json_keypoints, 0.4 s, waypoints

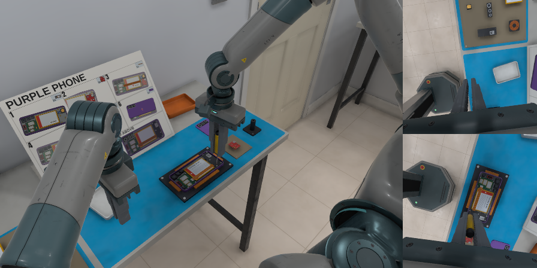R 496 59 935, 0 0 -100, 99 14 0, 14. L 477 391 975, 0 0 -100, 100 0 0, 9. Base. Camera 83 537 1545, 53 -53 -66, -70 -71 0
{"right": {"points": [496.7, 59.2, 1054.8, 479.3, 56.9, 934.9, 513.0, 61.6, 934.8]}, "left": {"points": [476.8, 390.9, 1095.5, 491.1, 390.8, 975.4, 462.0, 390.8, 975.5]}, "base": [0.0, 0.0, 0.000]}

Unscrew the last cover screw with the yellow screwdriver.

{"right": {"points": [496.8, 59.1, 1045.6, 486.4, 57.8, 925.6, 506.2, 60.6, 925.5]}, "left": {"points": [477.3, 391.7, 1095.4, 491.1, 391.0, 975.3, 461.6, 391.1, 975.5]}, "base": [-0.1, -0.1, -0.001]}
